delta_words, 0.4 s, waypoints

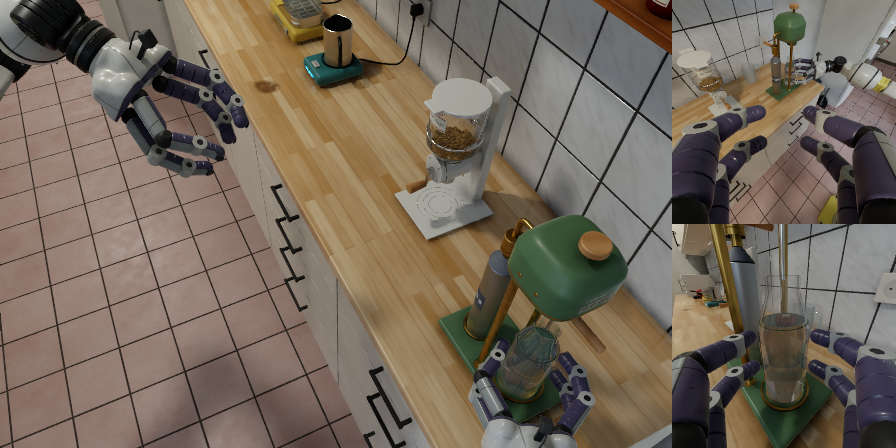R 359 998 464, 26 14 96, 96 0 -26, 88, tips 29 -57 234, 29 56 235, -29 57 234, -29 -56 234. L -213 682 745, 78 56 -30, -36 0 -93, 60, tips 30 43 234, 29 -43 235, -29 -43 234, -29 43 234. Camera 1116, -1 78 63, 100 1 0

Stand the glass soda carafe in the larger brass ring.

R left 5 up 3 near 17 tipaway 0 open 1t500500500i500501500m500500500r500499500 L up 1 open 1t500500500i500500500m500500500r500500500
